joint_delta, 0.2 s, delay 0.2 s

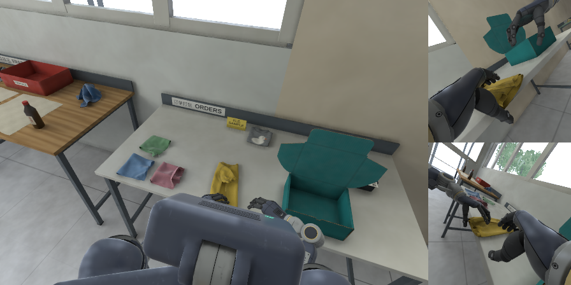R joints 7 5 17 108 65 -85 -57, 448 -141 92, 29 48 -83, 60 59 54, 65, tips 15 6 125, 21 87 126, 4 87 125, -13 87 122, -27 89 109. L joints 66 20 -86 85 97 -37 -75, 501 16 7, 33 -59 -74, -50 56 -66, 95, tips 15 8 124, 21 -102 125, 4 -102 126, -12 -102 121, -27 -99 105. Torso joints 546. Base. Camera -62 0 923, 75 7 -66, 13 -99 4

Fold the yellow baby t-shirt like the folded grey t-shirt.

R500500500500500500500499t500500500i500500500m500500500r500500500 L420524540485508535519499t500500500i500500501m500500500r500500500l500498499
